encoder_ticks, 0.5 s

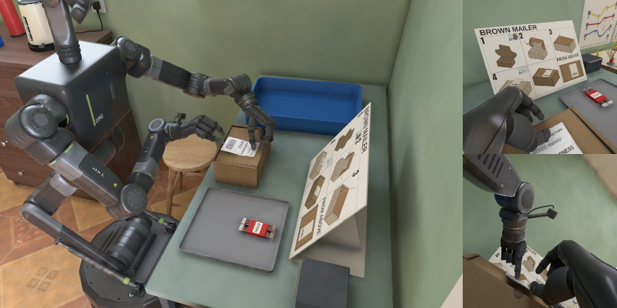R joints 39 -3 -89 101 -70 -97 76, 411 116 906, 91 -6 -42, 41 -2 91, 6, tips 14 32 124, 16 62 125, 6 43 74, -10 40 66, -21 39 59. L joints 43 37 -33 104 56 -59 39, 548 114 888, 3 -57 -82, -98 15 -14, 8, tips 15 -30 125, 16 -61 126, 6 -44 75, -10 -40 66, -22 -39 60. Torso joints 238. Base. Camera 770 -780 1617, -26 73 -63, 95 30 -5
2488,2012,1041,3193,1252,945,2908,6,14,32,124,16,62,125,6,43,74,-10,40,66,-21,39,59,2542,2472,1669,3228,2691,1379,2493,8,15,-30,125,16,-61,126,6,-44,75,-10,-40,66,-22,-39,60,238,0,0,2048

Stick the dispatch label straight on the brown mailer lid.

2490,2012,1044,3189,1255,949,2911,5,15,33,124,16,61,125,6,44,73,-10,40,66,-21,40,59,2529,2469,1663,3220,2675,1394,2483,1,3,-36,123,16,-61,125,6,-44,75,-10,-40,67,-21,-38,59,238,0,0,2048
